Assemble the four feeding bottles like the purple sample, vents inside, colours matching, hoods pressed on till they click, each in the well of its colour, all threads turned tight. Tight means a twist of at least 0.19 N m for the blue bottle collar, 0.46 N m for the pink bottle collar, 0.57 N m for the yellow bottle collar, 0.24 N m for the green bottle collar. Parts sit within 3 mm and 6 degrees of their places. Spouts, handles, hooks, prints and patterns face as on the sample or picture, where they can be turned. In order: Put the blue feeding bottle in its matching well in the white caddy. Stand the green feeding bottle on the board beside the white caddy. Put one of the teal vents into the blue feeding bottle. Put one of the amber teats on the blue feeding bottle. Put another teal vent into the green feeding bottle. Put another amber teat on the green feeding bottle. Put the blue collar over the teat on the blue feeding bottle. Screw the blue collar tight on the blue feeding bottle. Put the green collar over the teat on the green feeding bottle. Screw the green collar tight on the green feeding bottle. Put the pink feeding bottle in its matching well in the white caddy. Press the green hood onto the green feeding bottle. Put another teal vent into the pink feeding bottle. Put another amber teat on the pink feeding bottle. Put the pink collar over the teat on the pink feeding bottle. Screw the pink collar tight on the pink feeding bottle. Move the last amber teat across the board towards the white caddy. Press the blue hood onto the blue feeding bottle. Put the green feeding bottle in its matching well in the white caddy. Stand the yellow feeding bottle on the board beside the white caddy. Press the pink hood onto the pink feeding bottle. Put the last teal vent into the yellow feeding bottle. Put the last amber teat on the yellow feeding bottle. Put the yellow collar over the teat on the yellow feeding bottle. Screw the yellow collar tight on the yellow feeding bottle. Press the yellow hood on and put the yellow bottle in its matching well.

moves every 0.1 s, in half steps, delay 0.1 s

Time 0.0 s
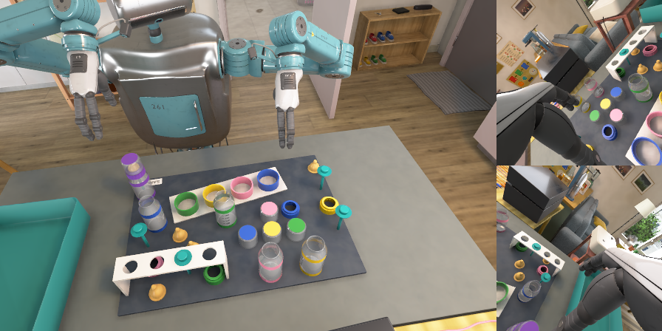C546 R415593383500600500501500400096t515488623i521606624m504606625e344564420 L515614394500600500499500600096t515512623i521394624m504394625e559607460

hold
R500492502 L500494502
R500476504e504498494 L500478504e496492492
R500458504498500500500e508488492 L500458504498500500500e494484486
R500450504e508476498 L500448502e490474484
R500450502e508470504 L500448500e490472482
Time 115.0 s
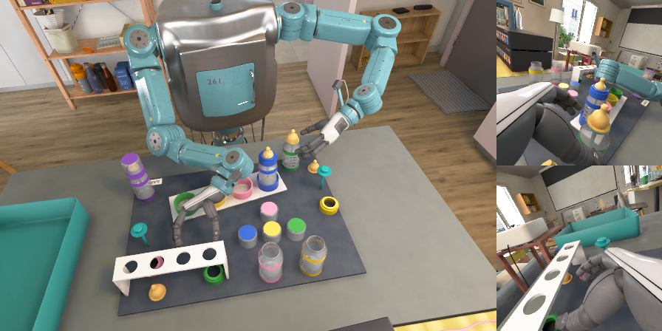C546 R460659343501550413400500499072t515503624i521590625m504590625e428648425 L532650418419557517522501598078t516500624i521407625m504407625e603605497

L472534506509496532500
L466536507507500536500e486564494
L462534507507500538500e480574496
L460532507507500534500e476574498
L460526507504500528500e476564500
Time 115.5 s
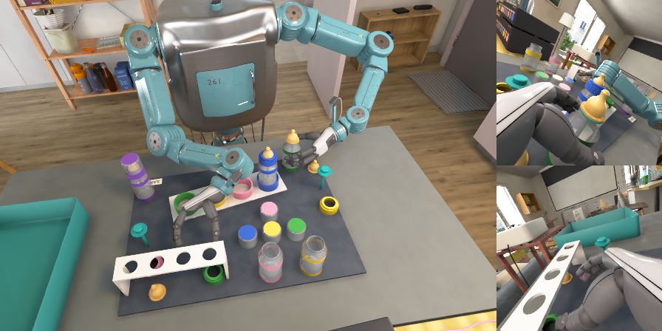C546 R460659343501550413400500499072t515503624i521590625m504590625e428648425 L522658420406528519520500598078t516500624i521407625m504407625e598621496

L460522507504498522500e478554502
L464518507502498516500e480546504
L476512504502500510500e484530504
hold
hold
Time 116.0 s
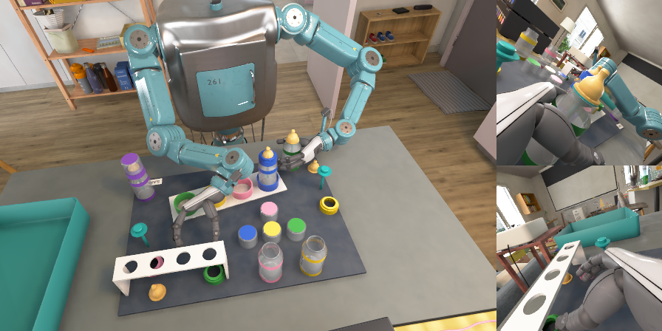C546 R460659343501550413400500499072t515503624i521590625m504590625e428648426 L515661422403515519519500598078t516500624i521408625m504407625e594631497

hold
L500500500
R500502496
R500508488
R498516476
R497526462
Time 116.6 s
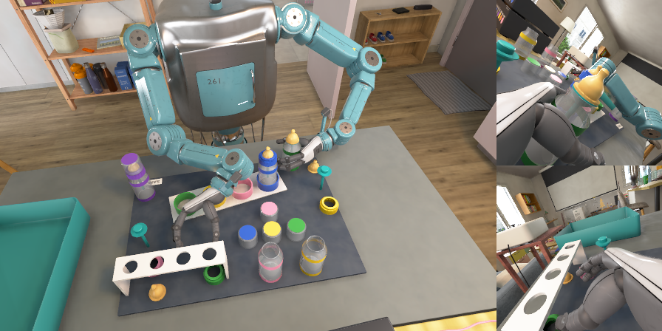C546 R460660342501550413400500499072t515503624i521590625m504590625e428647425 L515661422403516519519500598078t516500624i521408625m504407625e594631497

R497532454
R497534454
R497530458
R497522468500500500500
R498514480
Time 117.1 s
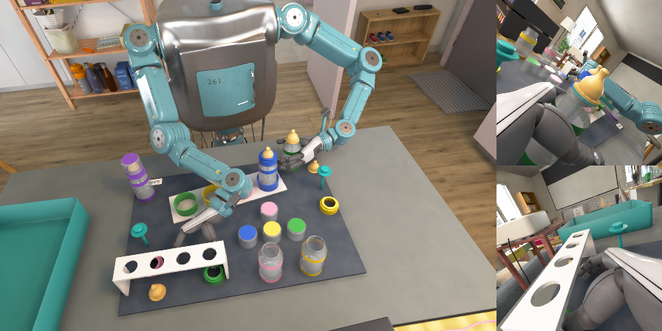C546 R459668330501550413400500499072t515503624i521590625m504590625e434642422 L515661422403516519519500598078t516500624i521408625m504407625e594631497

hold
R500502498
hold
hold
R498500508
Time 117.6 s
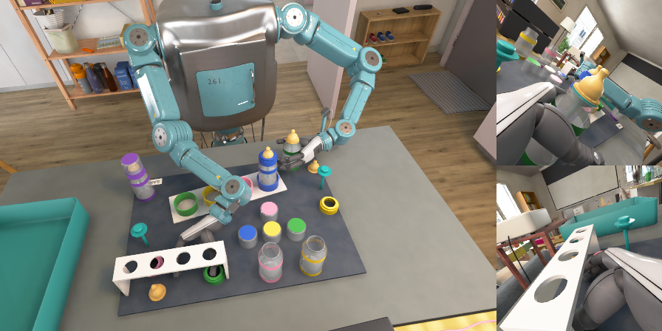C546 R459670329501550413400500499072t515503624i521590625m504590625e435641422 L515661422403516519519500598078t516500624i521407625m504407625e594631497

R496500516
R492502524
R492502528
R491500536
R489500542t499500500e466528515
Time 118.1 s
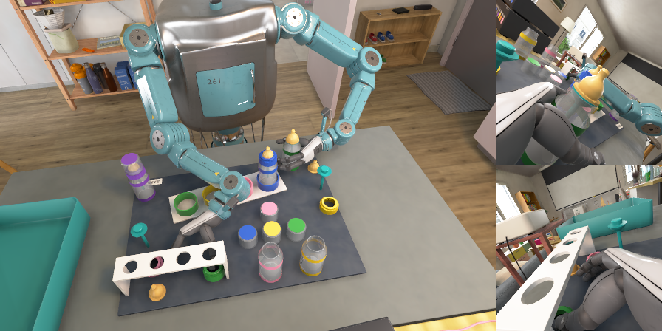C546 R457670334501550413400500499072t516503624i521590625m504590625e430647425 L515661422403516519519500598078t516500624i521408625m504407625e594631497

R487502544
R489502542
R489500542
R489500542
R489500538
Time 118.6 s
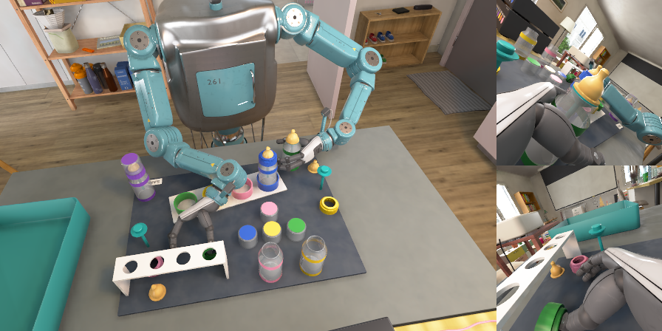C546 R454670346501550414400500499072t515503624i521590625m504590625e422654430 L515661422403516519519500598078t516500624i521408625m504407625e594631497

R493500530
R496500518
R498500506
hold
hold
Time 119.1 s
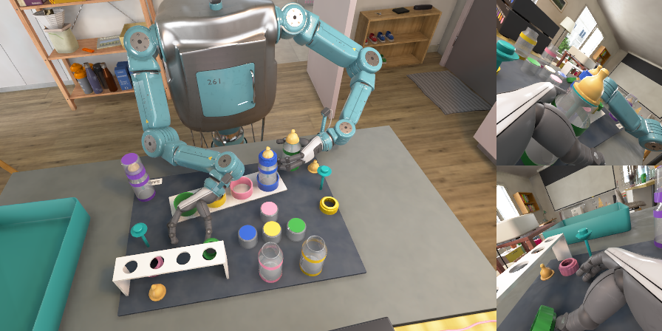C546 R453670351501550413400500499072t515503624i521590625m504590625e420656432 L515661422403516519519500598078t516500624i521408625m504407625e594631497

hold
hold
R498500504500498500500t500502500i500498500
R496500510502496500500t501513500i500491500m500496500
R492500516502492500500t500503500i500496500m500498500
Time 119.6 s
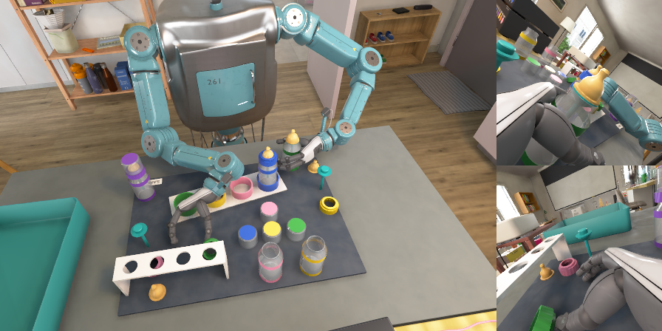C546 R453670352502551414400500498067t515506624i521587625m504590625e419656433 L515661422403516519519500598078t516500624i521408625m504407625e594631497

R490500518502490500500t500510500i500492500m500496500e468506505
R490500518504490500500t500497500i500502500m500498500
R492498516504490502500t500497500
R506494514504486502500e486510514
R520490508502480504500e496512516
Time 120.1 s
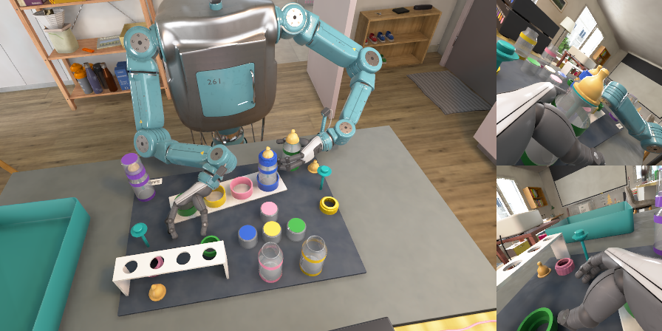C546 R452669356510553416401499488063t515508624i521586625m504586625e412658435 L515661422403516519519500598078t516500624i521407625m504407625e594631497

R540484501502474506500
R550480497502470508500
R544482497502474506500
R530488499502482504500
R516494500
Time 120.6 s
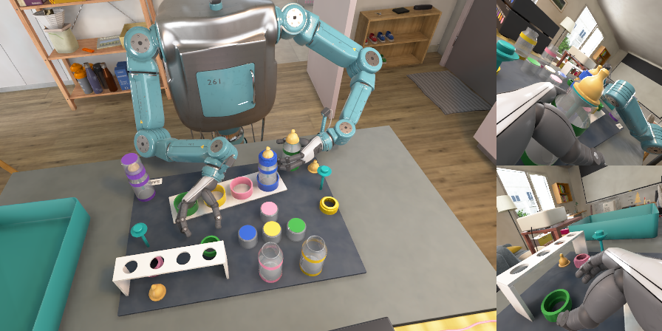C546 R462665357525556421406495466064t515507624i521586625m504586625e412658435 L515661422403516519519500598078t516500624i521408625m504407625e594631497

hold
hold
hold
R502506490500496500500
R506514478500494500500
R507522464500492500500
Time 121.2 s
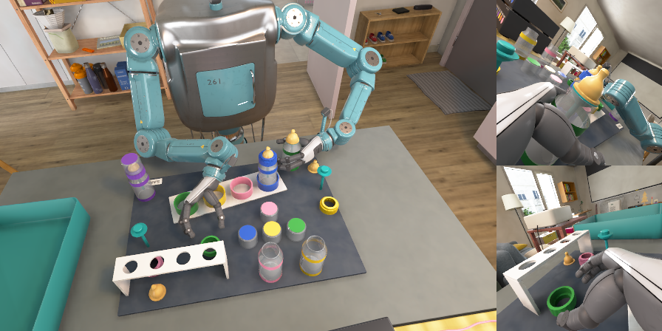C546 R464667354528556422407495463064t515507624i521586625m504586625e412658434 L515661422403516519519500598078t516500624i521407625m504407625e594631497

R509526460498490500500
R509522466
R508516478
R506508490
hold
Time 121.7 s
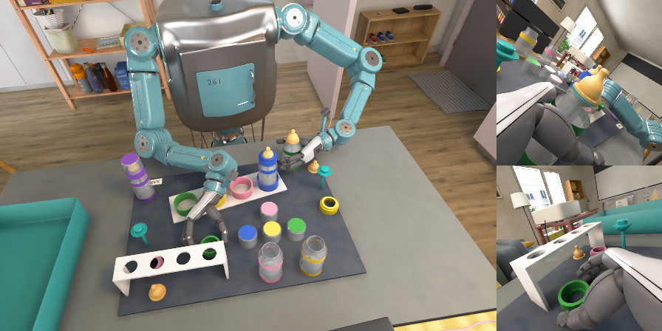C546 R466672347531556423409494459064t515507624i521586625m504586625e414657433 L515661422403516519519500598078t516500624i521408625m504407625e594631497

hold
Rt500503500i500496500m500497500
Rt500505500i500494500m500495500
Rt500505500i500494500
Rt500505500i500494500m500495500
Rt500504500i500495500m500495500
